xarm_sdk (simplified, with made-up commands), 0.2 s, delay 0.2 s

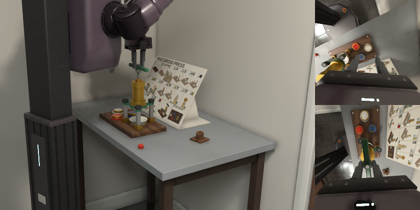R 351 0 292, 0 0 -100, 95 -30 0, 27. L 387 201 243, -1 0 -100, 72 70 -1, 47. Base. Camera -910 -1163 630, 74 61 -29, 64 -76 2
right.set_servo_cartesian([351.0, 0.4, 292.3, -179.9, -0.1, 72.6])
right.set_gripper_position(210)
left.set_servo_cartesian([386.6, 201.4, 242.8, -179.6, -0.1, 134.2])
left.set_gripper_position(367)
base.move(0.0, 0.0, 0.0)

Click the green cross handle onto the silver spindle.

right.set_servo_cartesian([351.7, 0.2, 291.7, -180.1, 0.3, 72.6])
right.set_gripper_position(295)
left.set_servo_cartesian([386.8, 201.3, 242.9, -179.7, -0.1, 134.2])
